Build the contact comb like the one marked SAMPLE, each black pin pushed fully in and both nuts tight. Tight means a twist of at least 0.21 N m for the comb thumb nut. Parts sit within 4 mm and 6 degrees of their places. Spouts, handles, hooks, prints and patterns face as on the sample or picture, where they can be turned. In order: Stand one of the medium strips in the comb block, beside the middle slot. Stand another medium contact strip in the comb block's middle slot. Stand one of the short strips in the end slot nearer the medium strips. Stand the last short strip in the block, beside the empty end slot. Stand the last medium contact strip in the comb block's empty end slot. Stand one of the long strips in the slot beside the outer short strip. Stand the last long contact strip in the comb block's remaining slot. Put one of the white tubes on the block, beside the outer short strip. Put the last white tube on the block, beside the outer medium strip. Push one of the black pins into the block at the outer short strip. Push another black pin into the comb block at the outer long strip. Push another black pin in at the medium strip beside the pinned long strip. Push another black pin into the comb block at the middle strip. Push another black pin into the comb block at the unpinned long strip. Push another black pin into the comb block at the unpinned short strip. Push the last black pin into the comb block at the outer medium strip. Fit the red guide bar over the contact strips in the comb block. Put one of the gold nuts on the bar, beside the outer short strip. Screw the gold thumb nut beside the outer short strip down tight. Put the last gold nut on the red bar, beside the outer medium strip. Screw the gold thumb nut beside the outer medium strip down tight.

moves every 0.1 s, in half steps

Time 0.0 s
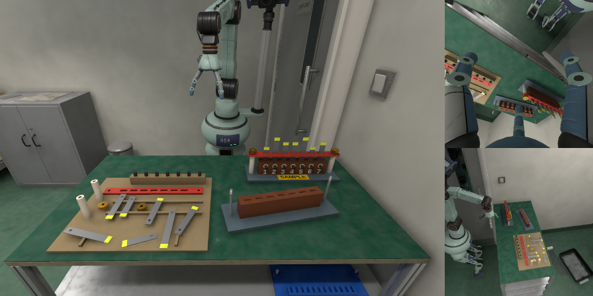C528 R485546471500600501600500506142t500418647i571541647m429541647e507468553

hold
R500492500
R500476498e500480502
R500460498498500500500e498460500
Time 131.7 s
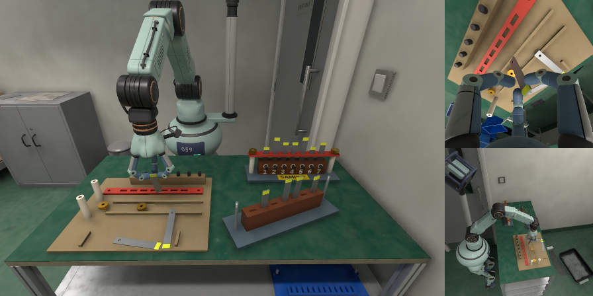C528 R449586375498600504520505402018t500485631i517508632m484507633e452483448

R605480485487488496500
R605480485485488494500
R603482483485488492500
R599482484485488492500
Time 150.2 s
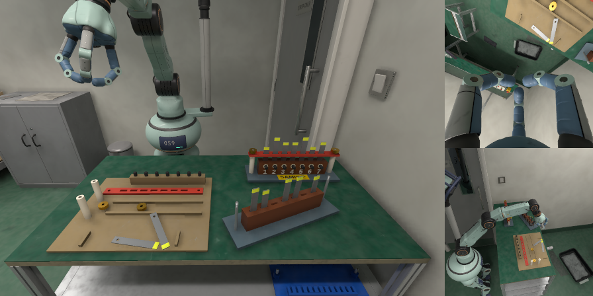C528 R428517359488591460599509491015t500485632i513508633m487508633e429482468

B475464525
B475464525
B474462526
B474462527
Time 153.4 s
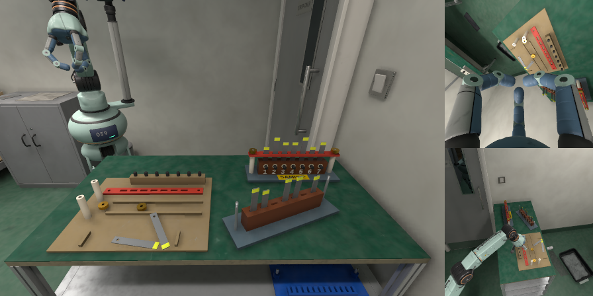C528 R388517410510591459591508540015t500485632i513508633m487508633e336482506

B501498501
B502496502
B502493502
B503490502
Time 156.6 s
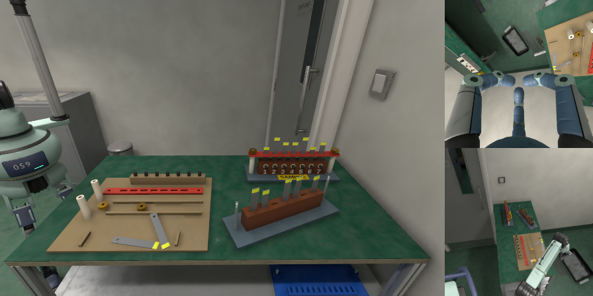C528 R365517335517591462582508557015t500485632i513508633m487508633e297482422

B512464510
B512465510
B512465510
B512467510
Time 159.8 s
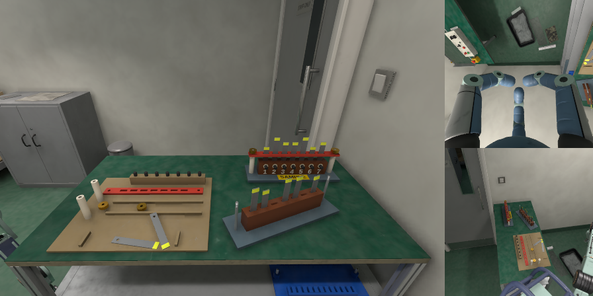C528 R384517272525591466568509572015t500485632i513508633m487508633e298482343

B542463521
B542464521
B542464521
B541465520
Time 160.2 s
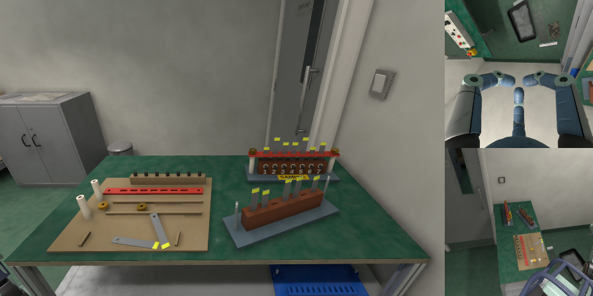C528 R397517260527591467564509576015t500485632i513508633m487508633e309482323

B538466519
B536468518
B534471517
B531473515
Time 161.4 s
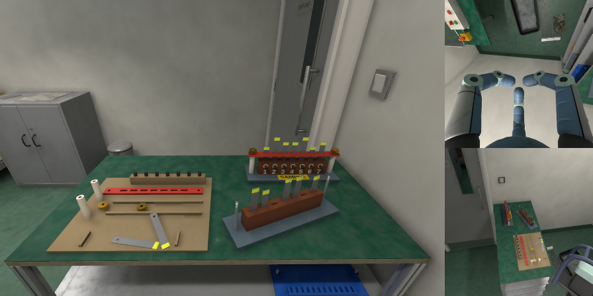C528 R422517239530591470556508582015t500485632i513508633m487508633e328482293

hold
hold
hold
B504498502
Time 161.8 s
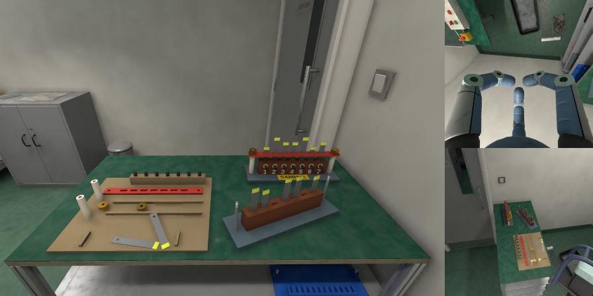C528 R422517239530591470556508582015t500485632i513508633m487508633e328482293

B513491506
B526483512
B537476517
B544472519
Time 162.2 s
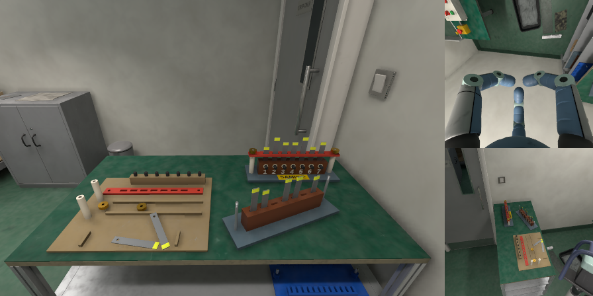C528 R434517233531591471553508584015t500485632i513508633m487508633e336482286

B545472520
B541474519
B534479516
B523486510
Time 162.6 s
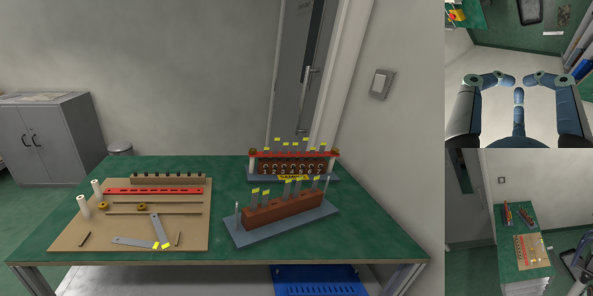C528 R452517225532591473548508587015t500485632i513508633m487508633e351482272

B510493505
hold
hold
hold
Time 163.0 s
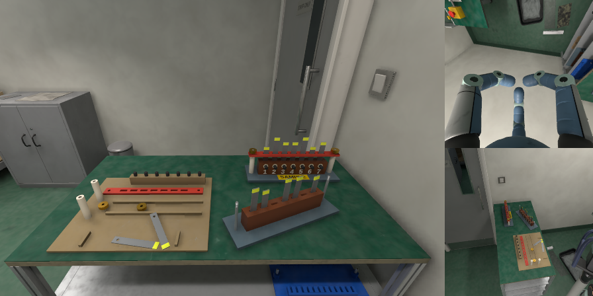C528 R452517226533591473548508587015t500485632i513508633m487508633e353482270

hold
hold
hold
hold
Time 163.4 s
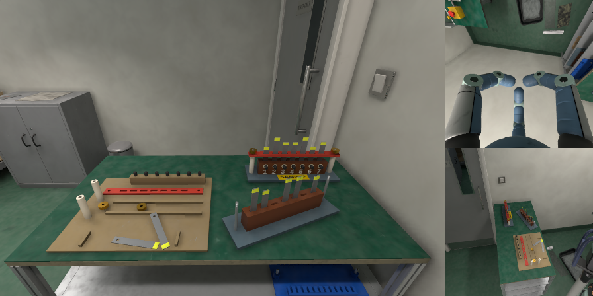C528 R452517226533591473548508587015t500485632i513508633m487508633e353482271

hold
hold
R501514518502504502500t500495500i504502500m496502500
R503528542505510505500t500484501i514508500m486508500
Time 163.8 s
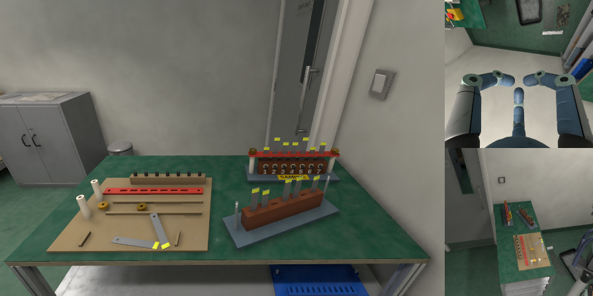C528 R452519228531591474550508586019t500482633i515509633m485509633e353482271

R504540562508516509500t500481505i518510506m482510506
R506552574510518511500t500485505
R506560582512520512500
R506560586512522512500
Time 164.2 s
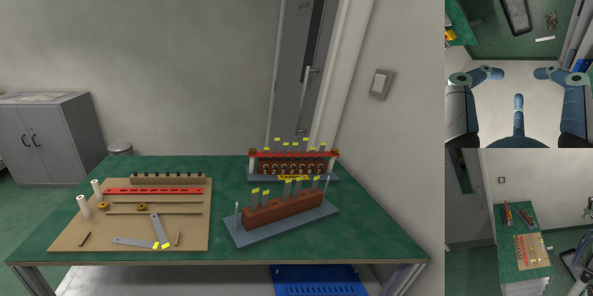C528 R453529242522595476560506580055t500465638i531518638m469518638e356484277

R507562588510522512500
R507562588510522512500t500499500
R504560585510522511500t500499500
R504560585512522510500
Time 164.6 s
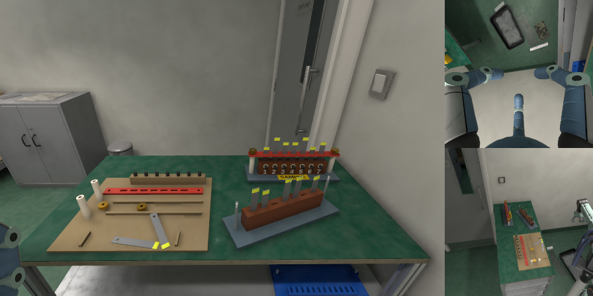C528 R454544264508598481573507567057t500463638i532518639m468518639e362489283

R502562587512524510500t500500501
R504562586512524508500
R504560585509522507500
R502560583511522506500
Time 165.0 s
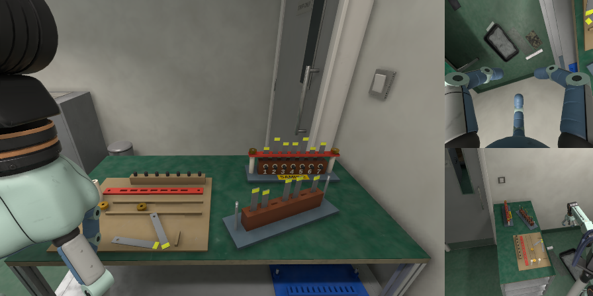C528 R454558283499599488584507554057t500463639i532518639m468518639e368495290

R500562585512522508500
R502562583511522506500
R502562587513522506500
R502560585513522506500
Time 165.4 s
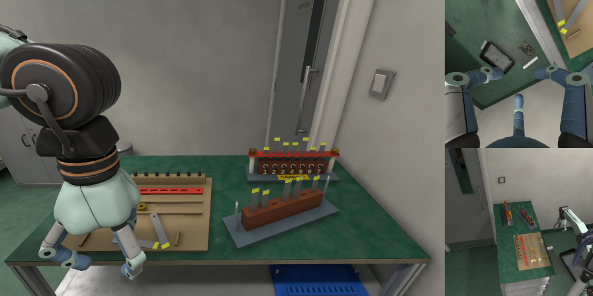C528 R455571302493600497592508539057t500464639i532518639m468518639e372502296

R502562583513524506500
R500564583513524506500
R500564583511522504500
R501562581511522504500
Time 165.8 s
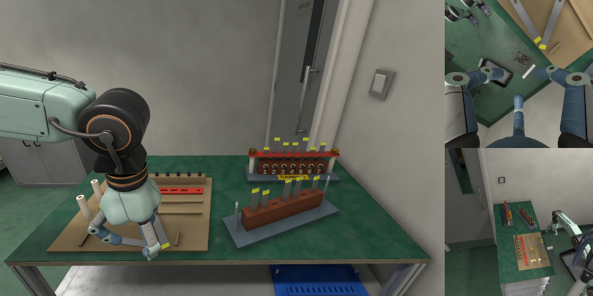C528 R455583318489599506596509525057t500464639i532518639m468518639e376510302

R502564583513522506500
R500564583513522506500
R499562581513522504500
R500560571513522504500
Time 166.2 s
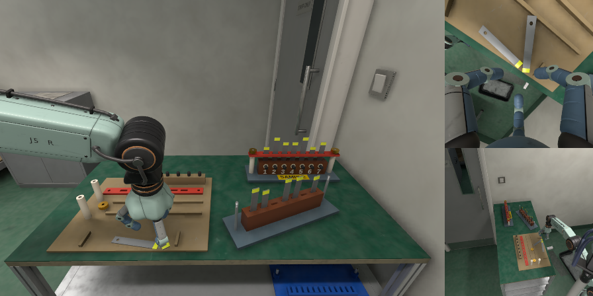C528 R455597337487598516599512510057t500464639i532518639m468518639e379520309

R500558551511516502500
R500548526506508501500
R500526510
R500508502
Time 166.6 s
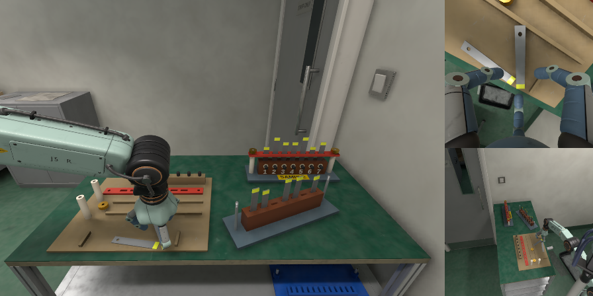C528 R455607345487597522599513502057t500464639i532518639m468518639e381526311

hold
hold
R507510495
R513522492500498500500
R509526494
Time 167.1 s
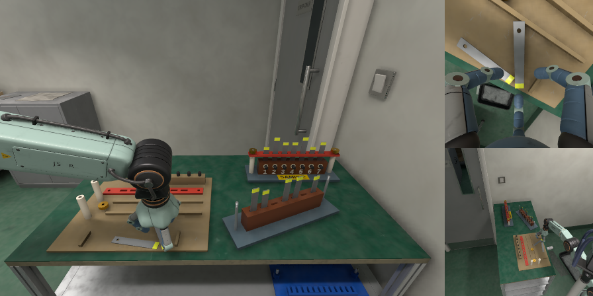C528 R456609344487597522599513503057t500464639i532518639m468518639e382530311

R504524497
R500518500
R500512502
R497506507
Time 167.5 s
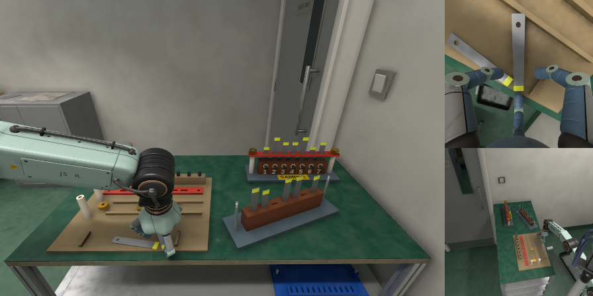C528 R456613344487597522599513503057t500464639i532518639m468518639e383533311

R492504513
R489500518
R487498518
R487500520
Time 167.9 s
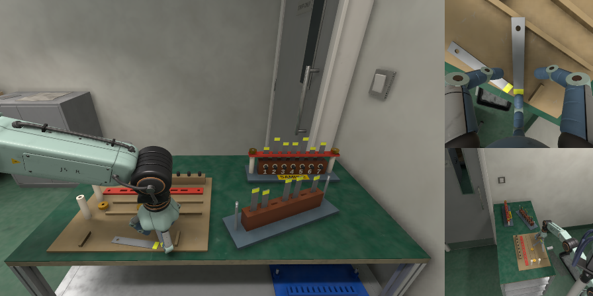C528 R454614347487597522599513503057t500464639i532518639m468518639e382530312

R487500520
R491500518
R494498511
R497490505
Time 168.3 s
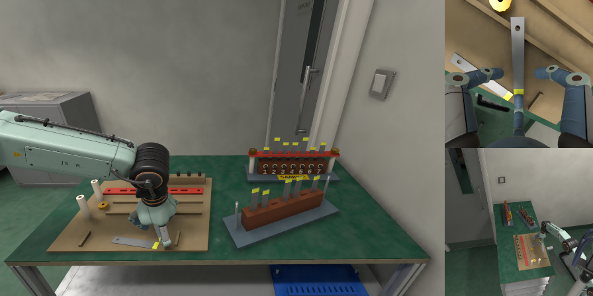C528 R452614351487597522599513503057t500464639i532518639m468518639e381528314

R502480498
R501484496
hold
hold
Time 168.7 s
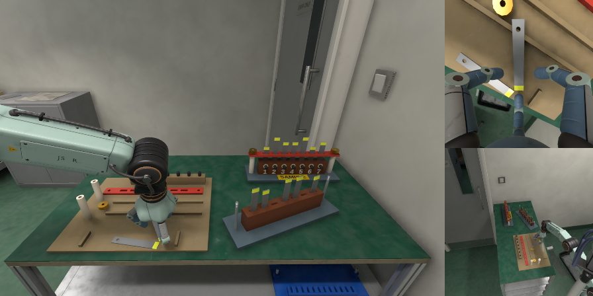C528 R452611350487597522599513503057t500464639i532518639m468518639e380526314

hold
R502478500
R504452501501498496500
R508428501503498491500
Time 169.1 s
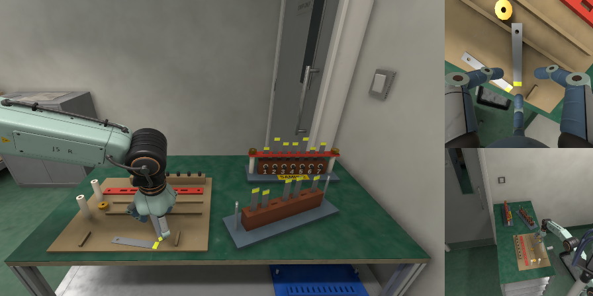C528 R453606350488597522599512504057t500464639i532518639m468518639e379523314

R512414500502498489500
R514406500502500488500
R514398500504500485500
R514398500505500483500
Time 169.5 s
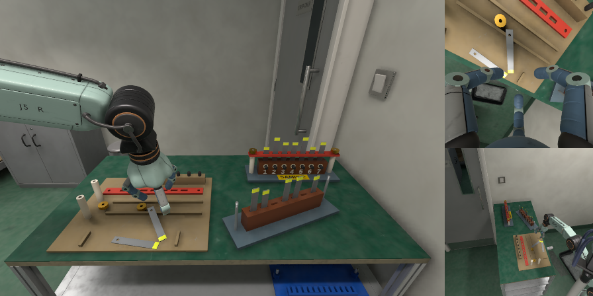C528 R456583350499597525600500505057t500464639i532518639m468518639e375511312

R516398497505500481500
R514398498505500481500
R514396500507502481500
R512400498507502481500
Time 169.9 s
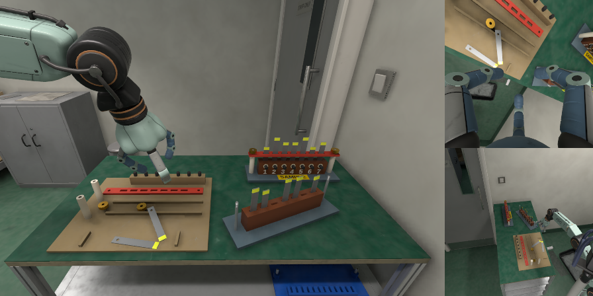C528 R460560350513595529599485503057t500464639i532518639m468518639e369499310

R512398498507502479500
R510400498505502481500
R508410499504502485500
R508426499502502489500
